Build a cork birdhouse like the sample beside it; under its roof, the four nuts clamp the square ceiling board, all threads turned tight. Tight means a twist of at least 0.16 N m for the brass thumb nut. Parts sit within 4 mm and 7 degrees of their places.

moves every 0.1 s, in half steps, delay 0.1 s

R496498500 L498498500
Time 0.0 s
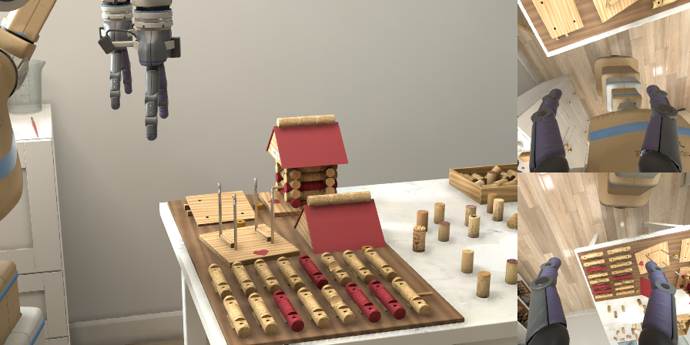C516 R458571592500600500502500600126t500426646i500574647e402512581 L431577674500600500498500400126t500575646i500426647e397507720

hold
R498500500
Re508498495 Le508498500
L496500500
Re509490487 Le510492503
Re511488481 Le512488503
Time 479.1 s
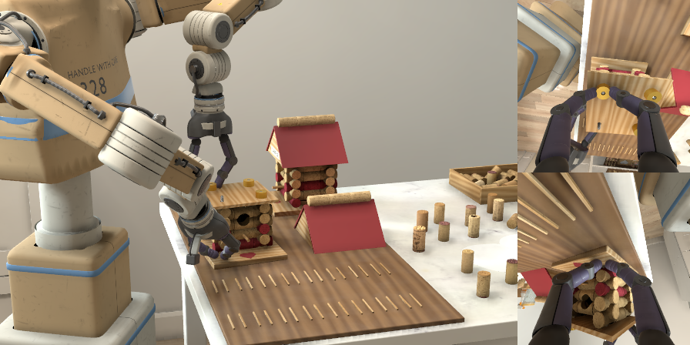C516 R479647636520575563405500530003t500489646i500510647e457569543 L474621667500600500591500542014t500515645i500484646e498526707

Rt500497502i500503501
L498496500500502500500
L496496501500520500500
Ri500503501 L496494501500536500500
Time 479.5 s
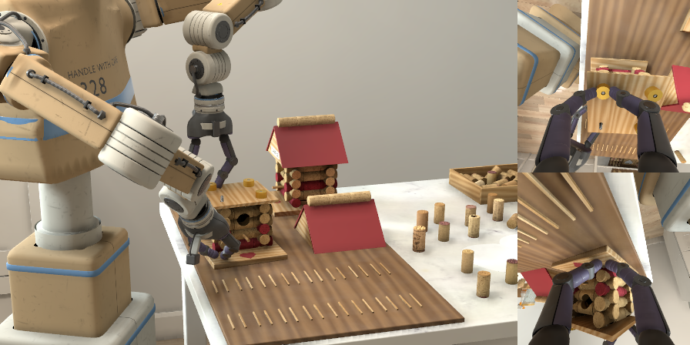C516 R479647636520575563405500530003t500490646i500510647e457569543 L474621667500600500592500540014t500515645i500484646e498526707

L498494500500530500500
hold
Lt500471484i500541472
hold
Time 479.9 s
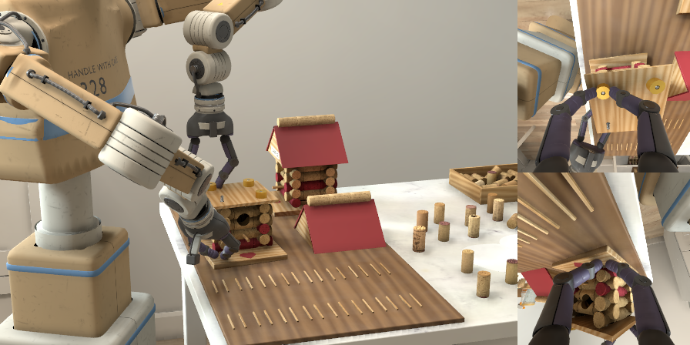C516 R479647636520575563405500530003t500490646i500510647e457569543 L474621667499600500597501524014t500515645i500484646e498527707

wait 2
Rt500496501
hold
Rt500495501
Ri500503501
hold
Rt500496502i500503501
L498494500500512500500
L498494500500532500500
L498494500500534500500
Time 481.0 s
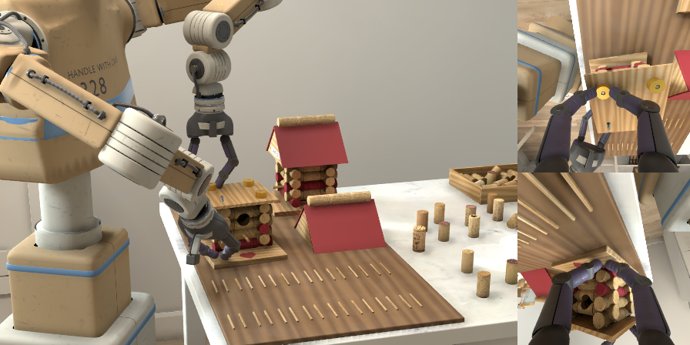C516 R479647636520575563405500530004t500489646i500510646e457569543 L474621667499600500598501518014t500515645i500484646e498527707

Rt500496502i500503501 L498494502500520498500
hold
hold
Rt500496502 L498494500500520500500
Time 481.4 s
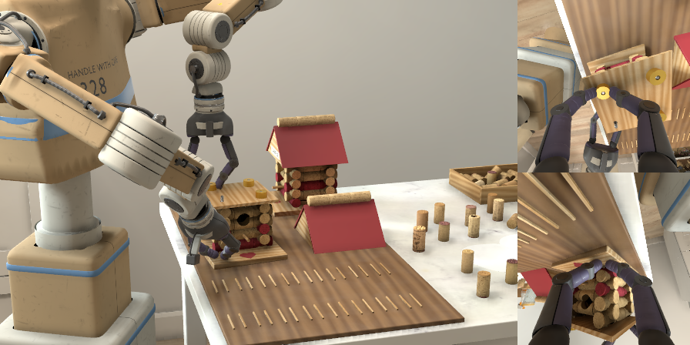C516 R479647636520575563405500530004t500490646i500510646e457569543 L474621667500600500600500505014t500515645i500484646e498527707

L498494500500538500500
L498494500500530500500
hold
hold
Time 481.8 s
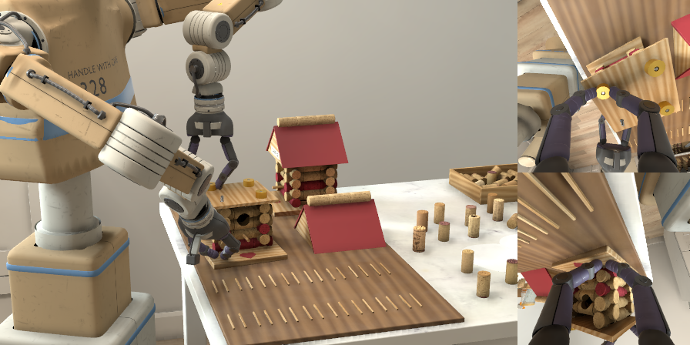C516 R479647636520575563405500530004t500490646i500510646e457569543 L474621667500600500599500486014t500515645i500484646e498527707

L498494502500520500500
L498494502500538500500
L496494501500530500500
hold
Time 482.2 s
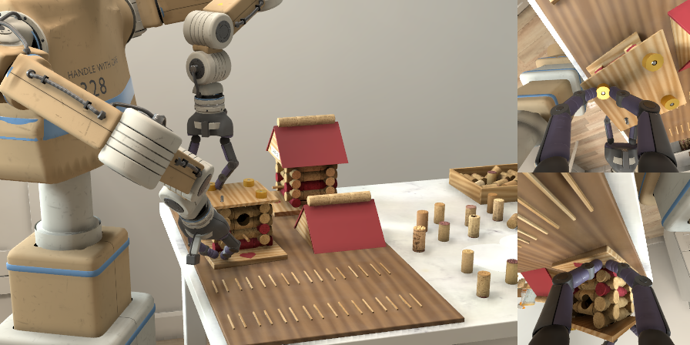C516 R479647636520575563405500530004t500490646i500510646e457569543 L474621667499600500595500470014t500515645i500484646e498527707

hold
L498494502500520500500e495490497
L498494502500538500500
L498494500500530500500
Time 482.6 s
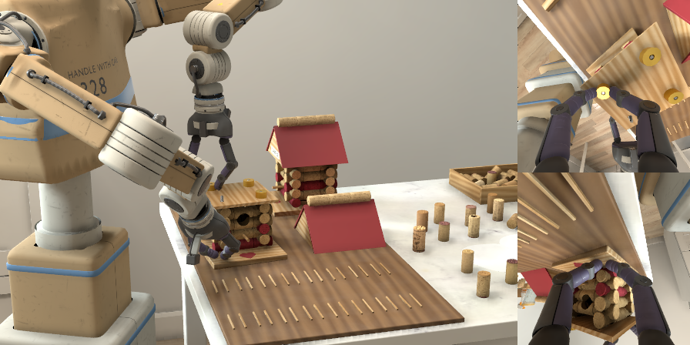C516 R479647636520575563405500530004t500490646i500510646e457569543 L474621667499600500591500459014t500515645i500484646e498526707

L498494500500512500500
hold
Ri500502501
L498494502500504498500
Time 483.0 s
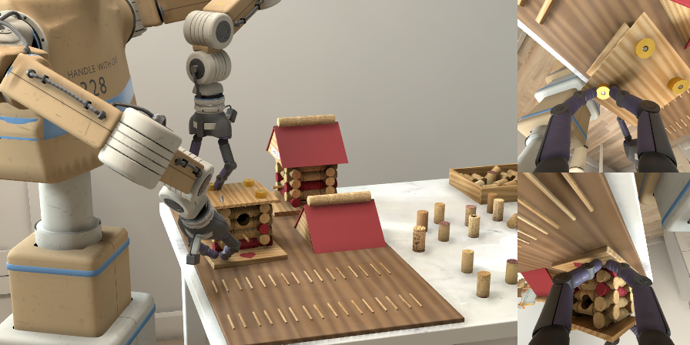C516 R479647636520575563405500530004t500490646i500510646e457569543 L474621667499600500587501451014t500515645i500484646e498526707

L498494502500522498500
Rt500495502 L498494500502536500500
L498494500502528500500
L498494502500512500500
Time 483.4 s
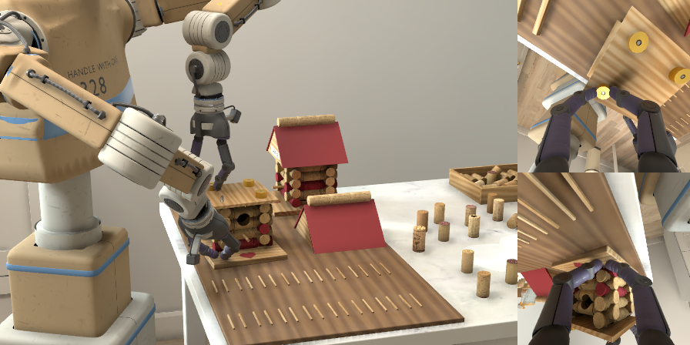C516 R479647636520575563405500530004t500490646i500510647e457569543 L474621667500600501577500436014t500515645i500484646e498526706

hold
hold
L496494501500520500500
L496494501500538500500
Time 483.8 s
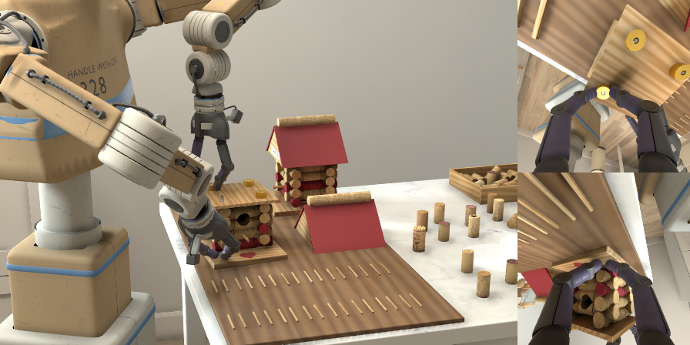C516 R479647636520575563405500530004t500490646i500510647e457569543 L474621667500600500572500431014t500515645i500484646e498526706

L498494502500530500500
Ri500501502
hold
hold
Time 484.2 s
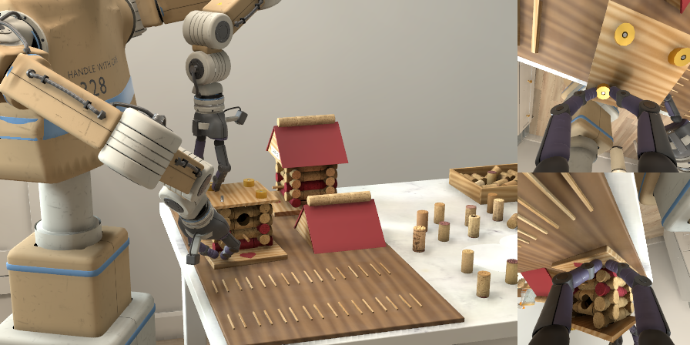C516 R479647636520575563405500530004t500489646i500509647e457569543 L474621667500600500562500422014t500515645i500484646e498526706

L498494500500520500500
Ri500503501 L498494500500538500500
L498494502500530500500
Rt500497502
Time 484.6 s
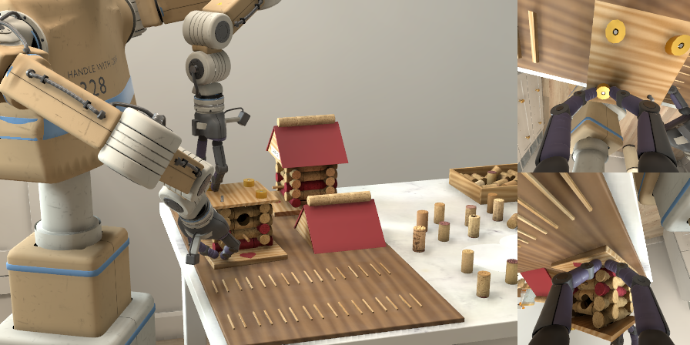C516 R479647636520575563405500530004t500489646i500509647e457569543 L474621667500600500547500412014t500515645i500484646e498526707

hold
Ri500503501
L498494500500504500500
Rt500496501 L498494500500520500500
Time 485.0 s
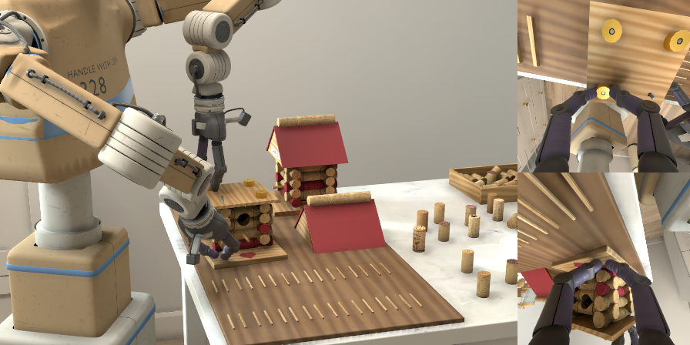C516 R479647636520575563405500530003t500490646i500510647e457569543 L474621667500600500545500411014t500515645i500484646e498526707

Ri500503500 L498494502500536500500
L498494502500528500500
hold
L498494500500502500500
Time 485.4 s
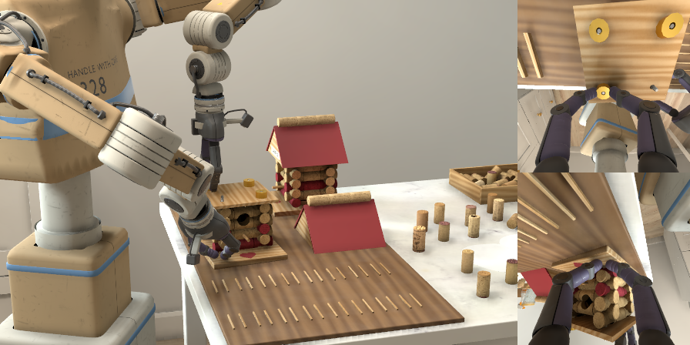C516 R479647636520575563405500530004t500490646i500511646e457569543 L474621667500600500529500404014t500515645i500484646e498526707

Ri500502501
hold
L498494502500502500500
Ri500501501 L498494502500520500500t500472485i500542471
L498494502500538498500
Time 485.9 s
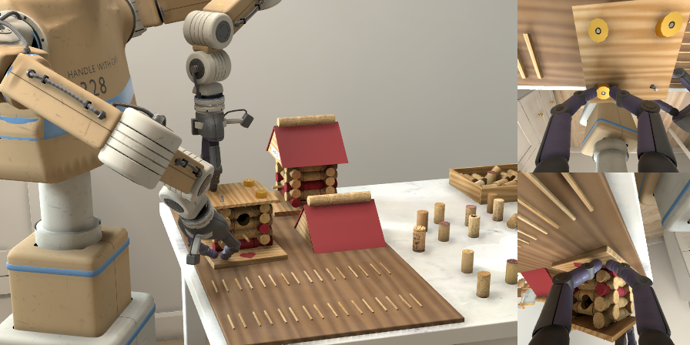C516 R479647636520575563405500530004t500490646i500511646e457569543 L474621667499600500527500404014t500515645i500484646e498526707

L498494500502530498500
Rt500496502
L498494500
hold
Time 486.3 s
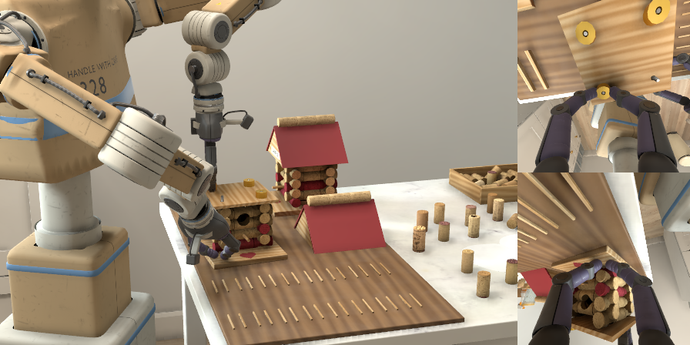C516 R479647636520575563405500530004t500490646i500510647e457569543 L474621667500600500510500401014t500515645i500484646e498526706

L498494502500504500500e499492504
L498494502500520500500e499490504
L498494500500536500500
Ri500501501 L498494500500530500500
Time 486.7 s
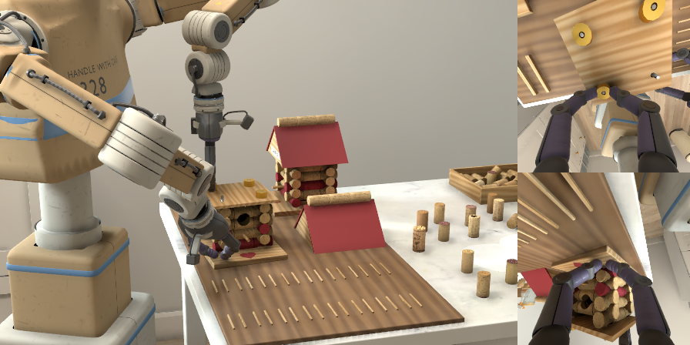C516 R479647636520575563405500530004t500490646i500510647e457569543 L474621667500600500497500400014t500516645i500485646e498525706

hold
hold
hold
L498494500500520500500
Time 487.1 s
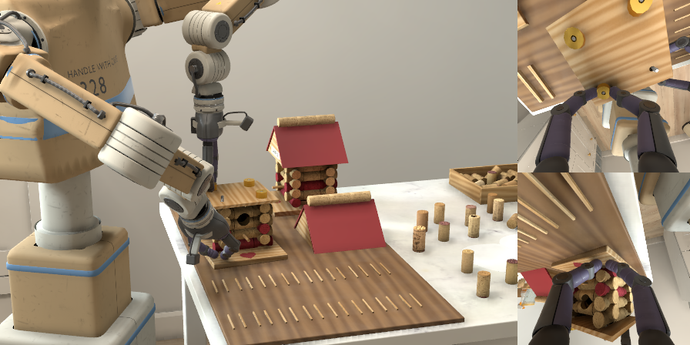C516 R479647636520575563405500530004t500489646i500510647e457569543 L474621667500600500491500400014t500516645i500485646e498525706

L498494500500538500500
L498494500500530500500
hold
hold
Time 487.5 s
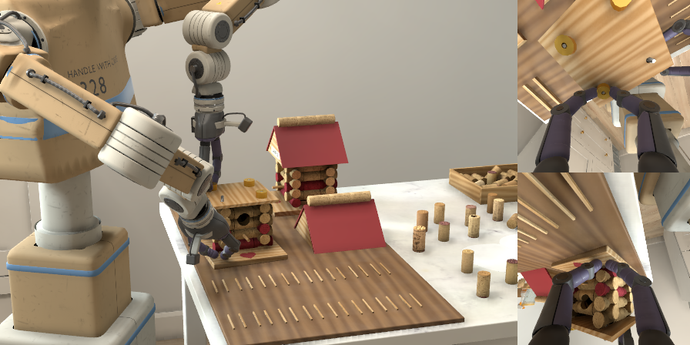C516 R479647636520575563405500530004t500489646i500510647e457569543 L474621667500600500473500404014t500515645i500485646e498525706

L498494502502522500500
L498494502502540500500
L498494500500530500500
hold
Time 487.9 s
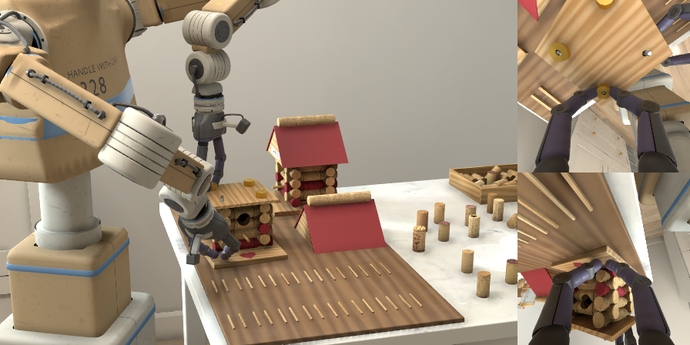C516 R479647636520575563405500530004t500489646i500510647e457569543 L474621667500600500456500410014t500516645i500485646e498525706

Ri500501500
hold
L498494500500504500500
L498494500500522500500
L498494500500536500500
